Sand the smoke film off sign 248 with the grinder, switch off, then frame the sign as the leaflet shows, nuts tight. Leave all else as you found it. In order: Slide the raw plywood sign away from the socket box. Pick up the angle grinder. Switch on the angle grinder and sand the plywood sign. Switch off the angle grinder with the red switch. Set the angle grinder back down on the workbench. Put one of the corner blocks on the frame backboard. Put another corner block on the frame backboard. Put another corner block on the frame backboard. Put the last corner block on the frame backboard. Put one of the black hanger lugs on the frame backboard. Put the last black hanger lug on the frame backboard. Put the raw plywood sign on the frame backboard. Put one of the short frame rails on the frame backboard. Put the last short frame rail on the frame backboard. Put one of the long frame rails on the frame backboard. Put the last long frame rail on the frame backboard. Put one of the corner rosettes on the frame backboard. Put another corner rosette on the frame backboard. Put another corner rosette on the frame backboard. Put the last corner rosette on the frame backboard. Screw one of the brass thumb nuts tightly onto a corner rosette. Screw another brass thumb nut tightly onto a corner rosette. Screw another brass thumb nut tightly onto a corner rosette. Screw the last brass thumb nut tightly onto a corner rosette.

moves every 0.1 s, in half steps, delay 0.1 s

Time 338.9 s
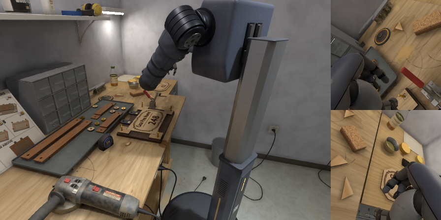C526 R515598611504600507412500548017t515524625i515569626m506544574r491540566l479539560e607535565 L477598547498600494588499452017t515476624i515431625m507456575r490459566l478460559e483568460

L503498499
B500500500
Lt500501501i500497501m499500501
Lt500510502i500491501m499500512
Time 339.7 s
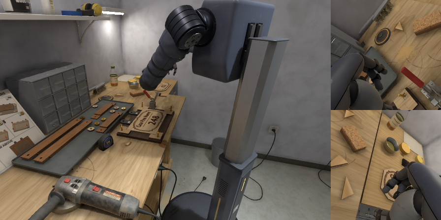C526 R515598611504600507412500548017t515524625i515569626m506544574r491540566l479539560e607535565 L477597546498600494588499452065t515499626i519407627m504431619r490459566l478460559e483567460

Lt500509498m502480502
Li502495499m501488500
Lm500492499
Lt500499500i500501500m500499499
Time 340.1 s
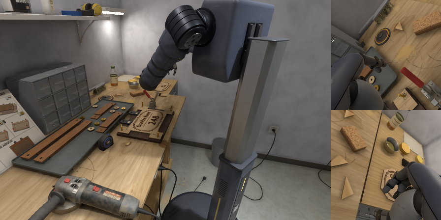C526 R515598611504600507412500548017t515524625i515569626m506544574r491540566l479539560e607535565 L477597546498600494588499452096t515512623i524395625m506397626r490459566l478460559e483567460

R501488498 Lt500491501i500509500m500511499
R501468498 Lt500484501i500511500m500512500
R521464495500502500500 L489500490500498500500t500485501i500509500m500513501
R550476486497504501500 L473500474500496500500t500488500i500510499m500512500
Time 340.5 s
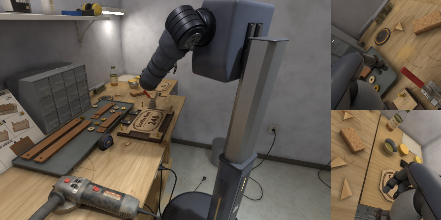C526 R516594610504600507412500548017t515524625i515569626m506544574r491540566l479539560e608534565 L477597546498600494588499452079t515500624i523406625m506406625r490459566l478460559e483567460

R573492479497504501500 L457500453503494499500t500487500i500512500m500512500
R585504475497506501500 L440500435503492499500t500493500i500511500m500510500
R590512474497506501500 L430502427502490501500t500495500i500505500m500505500
R590516474496506501500 L427502425503488499500t500499500i500501500m500501500e459510430
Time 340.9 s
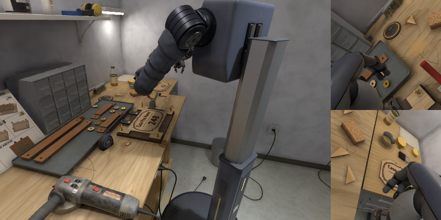C526 R533593606503600506415500552017t515524625i515569626m506544574r491540566l479539560e623531563 L465597535499600495590499457053t515488624i523419625m506420625r490459566l478460559e478570451

R587518475495506502500 L426506427503488499500t500494500i500502500m500502500r500500498l501500499e461506429
R587522475497506503500 L426508427502490501500t500498500m500501500r500501500l501501500e468504429
R587526475497506501500 L428512428502490501500t500497500i500502500m500503500e472502429
R587530475496506501500 L428514428503488499500t500501500m501500500e474500429
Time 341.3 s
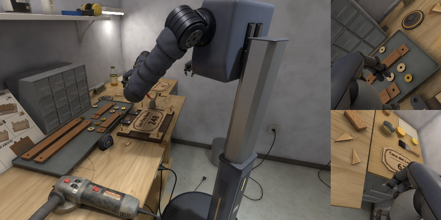C526 R552597600501600503417499556017t515524625i515569626m506544574r491540566l479539560e641526557 L449599519499600498594500465048t515484624i523421625m506421625r490460566l479461559e470572435

R587532475496506501500 L428516426503488499500
R584532477497506501500 L428520426502490501500m500499500
R573528479497506501500 L434528434502492501500
R557522484497504501500 L443536444500492500500
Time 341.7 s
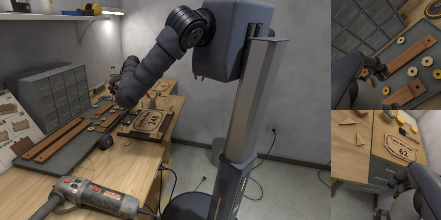C526 R571604595501600501420500560017t515524625i515569626m506544574r491540566l479539560e653519550 L433603503500600499596500473048t515485624i523421625m507421625r491460566l479461559e465572419

R533512490 L461556461500492500500
R511506498 L479582480
L494584494e514510490
L500566500
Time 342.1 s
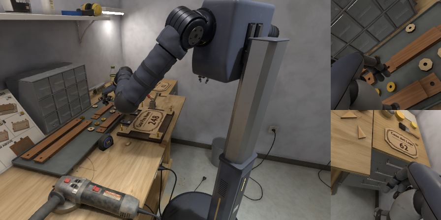C526 R577607593500600500421500561017t515524625i515569626m506544574r491540566l479539560e657516547 L426618495500600499597500477048t515485624i523421625m506421625r491460566l479461559e466573410

L500540500
hold
hold
hold
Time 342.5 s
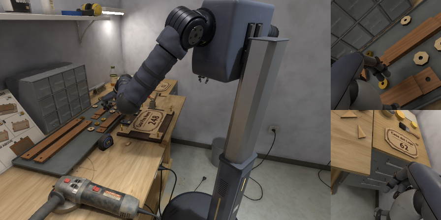C526 R577607593500600500421500561017t515524625i515569626m506544574r491540566l479539560e657516547 L426625496500600500597500477048t515485624i523421625m506421625r491460566l479461559e468574410

L500500500
hold
hold
L500500500
R500500500
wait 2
L500512500
L498526499
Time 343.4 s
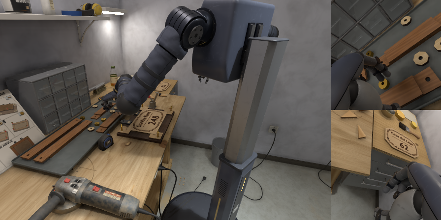C526 R577607593500600500421500561017t515524625i515569626m506544574r491540566l479539560e657516548 L426625496500600500597500477048t515485624i523421625m506421625r491460566l479461559e468574410

L499540497501500498500
L498544499503500499500
L498534499
L497518501
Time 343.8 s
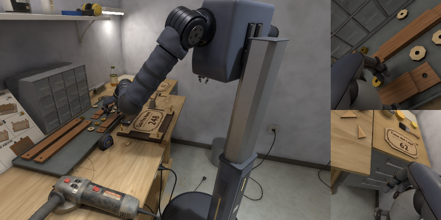C526 R577607593500600500421500561017t515524625i515569626m506544574r491540566l479539560e657516548 L426633495501600500597500477048t515485624i523421625m506421625r491460566l479461559e470576411

L496508501
L493504502
L491504501
L493506502
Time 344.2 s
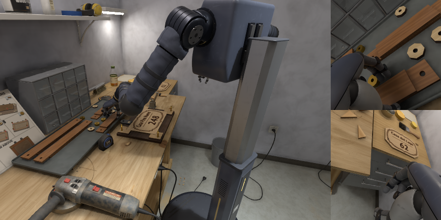C526 R577607593500600500421500561017t515524625i515569626m506544574r491540566l479539560e657516548 L424636496500600501597500477049t515485624i523421625m506421625r491460566l479461559e470576412

L493508502
L496508501
hold
hold
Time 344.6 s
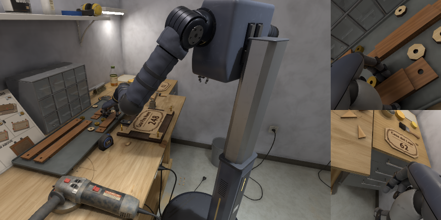C526 R577607593500600500421500561017t515524625i515569626m506544574r491540566l479539560e657516548 L423637496500600501597500477049t515485624i523421625m506421625r491460566l479461559e470576413

L500500500
hold
Lt500496500i500504500m500504500
Lt500488500i500512500m500512500
Lt500488500i500512500m500512500
Lt500497499i500501499m500501499
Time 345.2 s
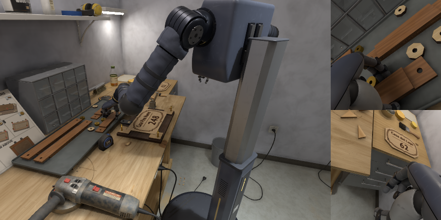C526 R577607593500600500421500561017t515524625i515569626m506544574r491540566l479539560e657516548 L423637496500600501597500477041t515482625i523425626m506425626r491460566l479461559e470576413

Lt501484496i499504498m500503497r500499498l500499498
Lt502473493i499509498m500508496r500500497l500500497
Lt502472492i499513497m499512496
Lt502472493i499516497m499515496r500500497l501500497
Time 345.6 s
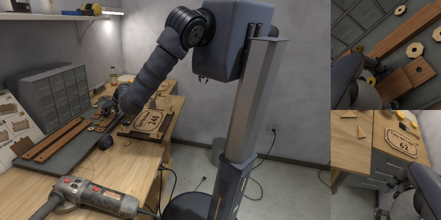C526 R577607593500600500421500561017t515524625i515569626m506544574r491540566l479539560e657516548 L423637496500600501597500477039t515480624i524425625m507426625r491460565l479461558e470576413

Lt502473492i498517496r500500497
Ll501499498
Lt503472492i498515497r499500497l500500498
hold
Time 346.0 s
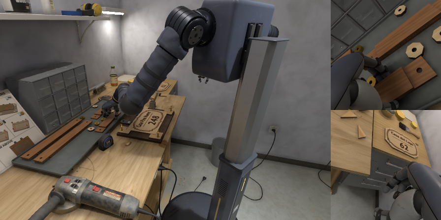C526 R577607593500600500421500561017t515524625i515569626m506544574r491540566l479539560e657516548 L423637496500600501597500477038t515480624i523426625m506427625r491460561l480460554e470576413

L500494500r500500497l500500498
L500488500
L500484500
L500476500r500499499l500499499
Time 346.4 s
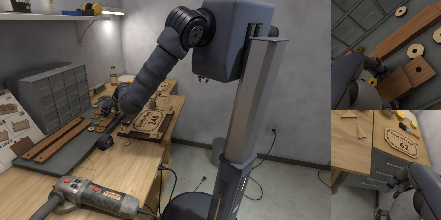C526 R577607593500600500421500561017t515524625i515569626m506544574r491540566l479539560e657516548 L423636496500600501597500477038t515480624i523426625m506427625r491460558l479460552e470576412

L499464497
L501452498500502500500
L506444494498508499500r499499499l500499499e479484480
L515446488498514499500
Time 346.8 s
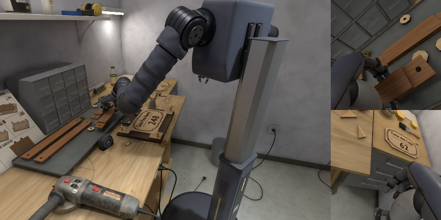C526 R577607593500600500421500561017t515524625i515569626m506544574r491540566l479539560e657516548 L424627496500600501597500475038t515480624i523426625m506427625r491459557l479459551e468575411

L524466479500524500500
L533486471500532500500r500498499l500499500
L537494468500534500500
L538496469501536498500
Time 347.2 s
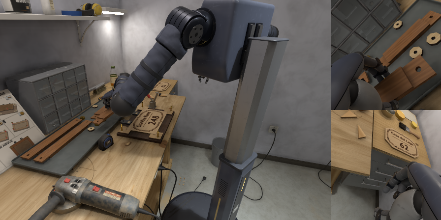C526 R577607593500600500421500561017t515524625i515569626m506544574r491540566l479539560e657516548 L429621491500600500590500457038t515480624i523426625m506427625r490458556l478458551e465571401

L538498469501536498500
L537498468500536500500
L536498470500536500500
L538498471500534500500
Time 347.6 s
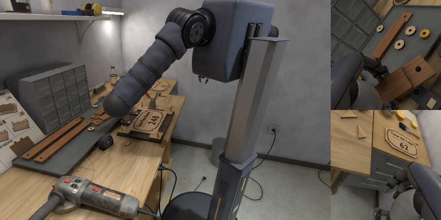C526 R577607593500600500421500561017t515524625i515569626m506544574r491540566l479539560e657516548 L438620484500600500575500433038t515480624i523426625m506427625r490457556l478458551e463565388

L538498469501534498500
L537498468501536498500
L537500468500536500500e481452464
L536502470500534500500
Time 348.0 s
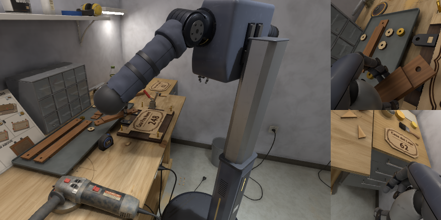C526 R577607593500600500421500561017t515524625i515569626m506544574r491540566l479539560e657516548 L446620477500600501554500416038t515480624i523426625m506427625r490457556l478458551e460557378

L536504470501534498500
L537504468500536500500t501472492
L537504468500536500500
L537506468500534500500
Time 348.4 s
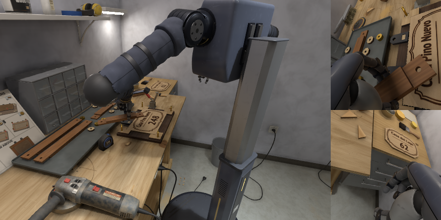C526 R577607593500600500421500561017t515524625i515569626m506544574r491540566l479539560e657516548 L454621470500600501529501404038t515480624i523426625m506427625r490457556l478458551e457547371

L536506470500534500500
L538506471498536499500
L536506470498536499500
L536506470501536498500
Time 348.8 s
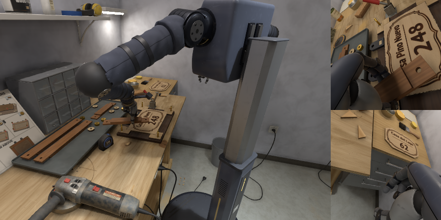C526 R577607593500600500421500561017t515524625i515569626m506544574r491540566l479539560e657516548 L463622464500600500502500400038t514480624i523426625m506427625r490457556l478458551e454539368

L537506468501536498500
L533506471500532500500
L520504484500520500500
L508500494
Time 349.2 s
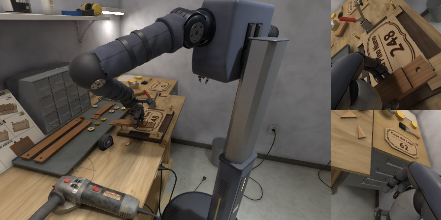C526 R577607593500600500421500561017t515524625i515569626m506544574r491540566l479539560e657516548 L470624457500600500477500403038t514480624i523426625m506427625r490457556l478458551e452533368

hold
hold
L523502495501502504500
L542506489501504509500
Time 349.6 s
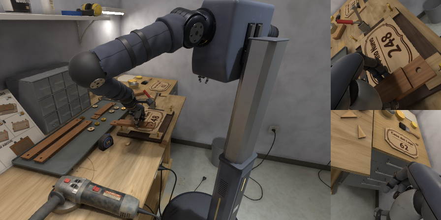C526 R577607593500600500421500561017t515524625i515569626m506544574r491540566l479539560e657516548 L471624457500600500475500403038t514480624i523426625m506427625r490457556l478458551e452533368

L542508489501504509500
L534508493502502507500t503472492m500514495
L518504496
L504502499
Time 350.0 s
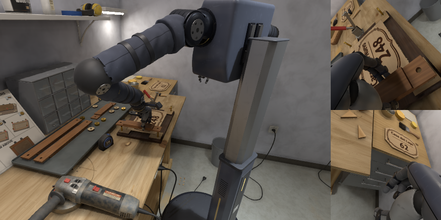C526 R577607593500600500421500561017t515524625i515569626m506544574r491540566l479539560e657516548 L479626455494600501473500404038t514480624i523426625m506427625r490457556l478458551e455536366

hold
hold
L501502498500502500500
L501504498500504500500
